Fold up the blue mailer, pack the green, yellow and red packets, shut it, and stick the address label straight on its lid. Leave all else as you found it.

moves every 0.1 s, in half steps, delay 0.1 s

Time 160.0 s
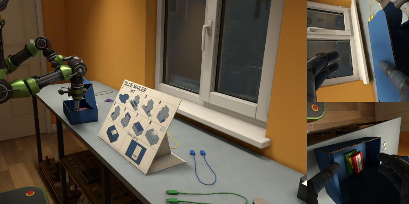C515 R397592605464565568469424557068t500458645i512543647m488543646e340560533 L399557635594531489469595503072t500548646i512458647m488458646e273558630

L535556520500500496500t500504499
Rt500485499 L545552526498500496500t500503499
Rt500484499 L549546528498500496500t500503500
L539532524500500496500t500502500
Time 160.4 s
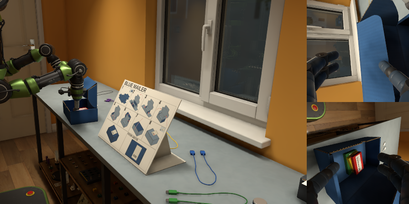C515 R397591605464564568469424557069t500458646i512543647m488543646e340560533 L406565638595528489472596503072t500547645i512458647m488458646e276558630

Rt500483499 L519514513t500501500
L490488496502500500500t500501500
L467462483502500504500t500501500
Rt500482499 L465440480t500500501
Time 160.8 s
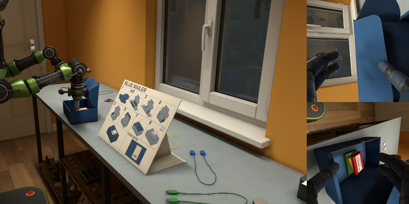C515 R397591605464564568469424557069t500457645i512543647m488543646e340560533 L405564639595528489472596503071t500546645i512458647m488458646e277558630

R498510500 L477424485500500506500t500499500
Rt500481499 L496410496
L510404502t500499500
L514424507t500499500
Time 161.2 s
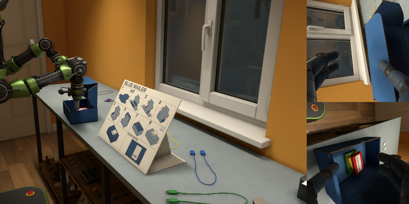C515 R397591605464565568469424557069t500457646i512543647m488543646e340559533 L403552637594531489469595503070t500545645i512458647m488458646e281559631

Rt500481498 L508454504t500498500
Rt500480498
hold
hold
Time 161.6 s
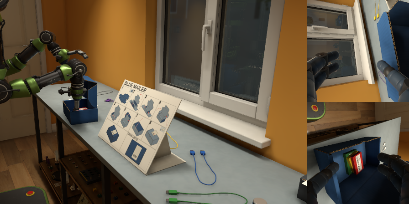C515 R397591605464565568469424557070t500457645i512543647m488543646e340559533 L404546638594531489469595503068t500544646i512458647m488458646e286559632

Rt500480498
Rt500479498
hold
L502500498
L504500500
hold
Rt500478498 L502500500
hold
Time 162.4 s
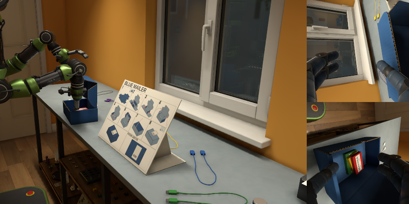C515 R397591605464564568469424557070t500456645i512543647m488543646e340560533 L404546638594531489469595503068t500544645i512458647m488458646e286559632

hold
R498506500t500497500i500498500m500498500 L480494535t500503500i500497500m500496500
R498496500t500508500i500493500m500492500 L459490572502502500500
R496458504502500500500t500521496i500484498m500483498 L445496608504510506500i500497500
R496418504504500496500t500527494i500480497m500480497 L445510622506522510500
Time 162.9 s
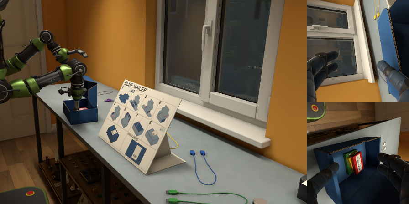C515 R397591605464564567470424557063t500459645i512540647m488540646e340560533 L401545644594531488469595504073t500546646i512456647m488455646e285560630

R513402479506502490500t500514497i500490499m500490499 L453530622511536517500
R534412449511504484500t500490502i500507501m500508501 L465548615515548519500
R563428437513510483500t500475504i500519502m500519502 L478564599523556519500
R583438444513514483500t500477503i500518501m500518501 L493574580527560519500
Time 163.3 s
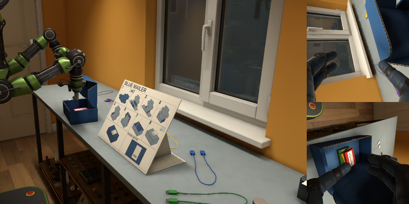C515 R400578602469564570466423554041t500472643i512531646m488531646e341560534 L394550662588539473464592516074t500546645i512455647m488455646e294560634

R600446464511518484500t500486501 L508582552529562523500
R607450487509518488500i500505500m500505500 L525584523527560525500
R599462520506518494500 L543576478517548527500
R584474554504516502500 L553562442507532522500
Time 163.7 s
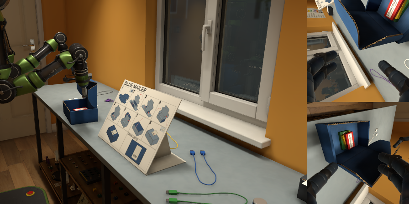C515 R415569597480561576465423553074t500454645i512545647m488545646e350560537 L395563670570554453463584541074t500546645i512455647m488455646e304559642

R544494582500512508500 L543540438501516516500
R508510594497506512500t500501500m500499500 Lt500499500i500501500m500501500
R483516575t500506500i500496500m500495500 L507508478500496504500t500495500i500504500m500504500
R478514547498500506500t500504500i500497500m500496500 L496504490500488502500t500497500i500503500
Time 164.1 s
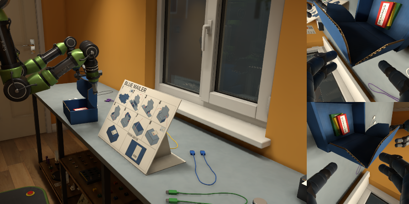C515 R423568609482560577472421555074t500454645i512546647m488545646e358559542 L402570661560560447460579546074t500546645i512455647m488455646e308558642

R481508519t500507500i500494500m500494500 L494504492500484502500t500490499i500508500m500509500
R486506505500498502500t500517498i500486499m500486499 L494504492502482504500t500498500i500503500m500503500
R488506499t500502500i500498500m500498500 L494504492502482504500t500492499i500506499m500506500
R488506499t500503500i500497500m500498500 L494504490502480504500t500499500i500501500m500501500
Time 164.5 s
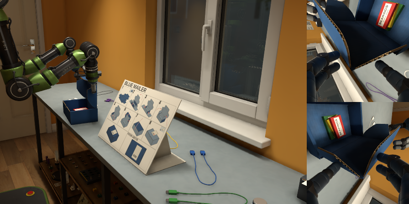C515 R420570613480561577473421555054t500465645i512538646m488535646e357559542 L401571660563562453455579543061t500539645i512461647m488461646e305558640

R488506499502498502500t500504500i500494500m500496500 L494504490500480502500t500500501
R486506499 L494504490500482502500t500500501i500500501
R486506499 L494504490500482502500i500502500m500501500
R486508499500496500500t500504500i500494500m500496500 L492504490500482502500i500501500m500500501
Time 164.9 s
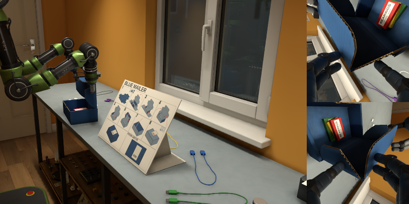C515 R419571613479560577473420554048t500469645i512535647m488532646e356559542 L401571659566563460450578538059t500538646i512462647m488462646e303559638

R484508497502494498500t500504500i500494499m500496500 L490506490496488502500t500494499i500505499m500505500
R480510497504490496500t500504499i500494499 L487506487494494502500t500488498i500509499m500510499
R478512495506488494500t500504499i500495499m500496499 L483506487490500500500t500483496i500512498m500513498
R476514495508486492500t500504500i500496500m500495500 L479508485490504498500t500491498i500509499m500506499
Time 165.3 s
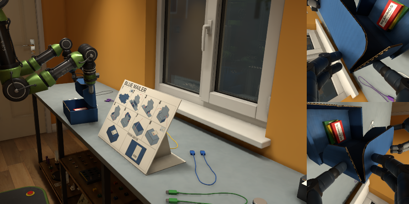C515 R416572612477559577471420552041t500472645i512530646m488529646e354559540 L399572658568563463447578533049t500533645i512464646m488468646e300559637

R472518493508484490500t500503500m500495500 L477512485490508494500t500497500i500508500m500502500
R470520491511480486500i500498500 L473514485490512490500t500501501i500505500
R468522491509478486500 L471518485489516487500i500501500
R468524491509478484500m500496500 L471520483489520487500t500501500i500499500m500499500
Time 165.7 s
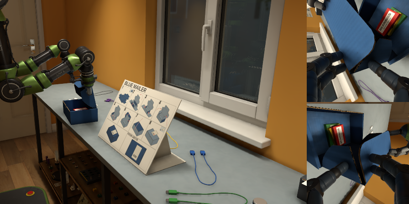C515 R412574611473556578462419545037t500474645i512527646m488529646e349560538 L396573656569558457451581531041t500528644i512466646m488473646e296560635

R468526491505478482500 L471522485491526488500t500502500i500497500m500498500
R470528489503478478500 L471524485492534490500t500500499i500501500m500499500
R470530489501478476500 L471524487492540492500t500501500i500501500m500499500
R472530489499478474500 L473526487492544492500i500501500
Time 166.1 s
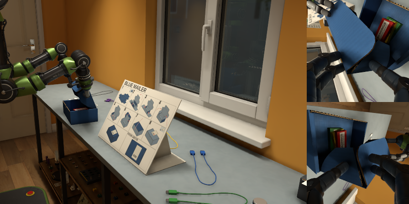C515 R408578609469556577449422537037t500475644i512527646m488530646e343560534 L391576653565551444461586533044t500529644i512463646m488471646e293560633

R474528491497482476500 L476524489494544494500t500501500
R478526491495486478500 L480522491496542498500
R482524493495490480500 L484520491498542500500t500501500i500503500
R484524493495490480500 L484520493500542500500t500501500i500503500m500499500
